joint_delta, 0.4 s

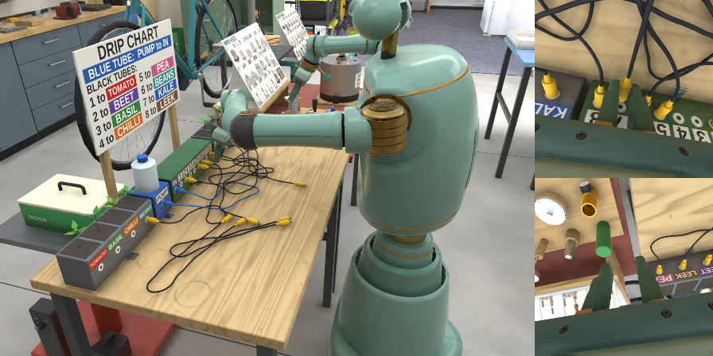R joints 122 86 -101 133 105 -92 76, 456 -361 155, 42 0 -91, 0 100 1, 30. L joints 97 8 -93 75 94 -92 98, 618 -1 53, 34 -1 -94, 1 100 -1, 13. Torso joints 230. Base. Camera 75 1173 692, 26 -83 -49, -96 -29 -2

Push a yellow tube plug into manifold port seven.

L496495505479498505481487 B500500500
